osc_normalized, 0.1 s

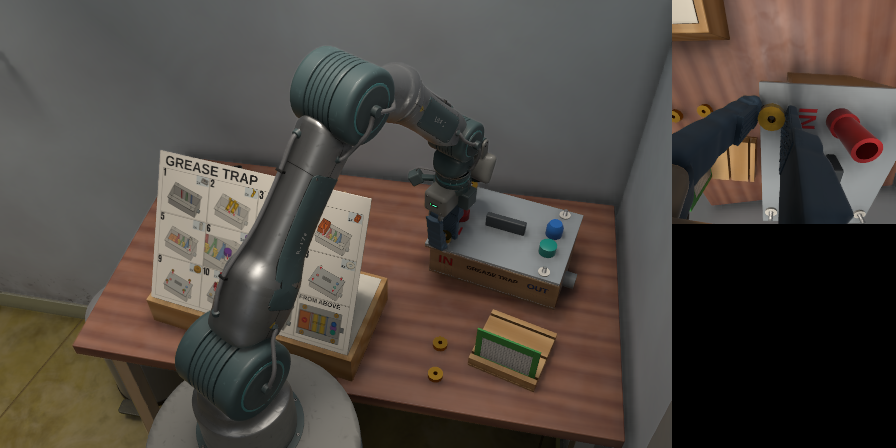R 361 -439 139, 0 0 -100, 63 -78 0, 27. Base. Camera -573 -78 1197, 69 -10 -72, -20 -98 -6

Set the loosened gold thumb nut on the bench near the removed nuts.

[0.008, 0.015, 0.000, -0.005, 0.000, 0.326, 0.49, 0.000, 0.000, 0.000]
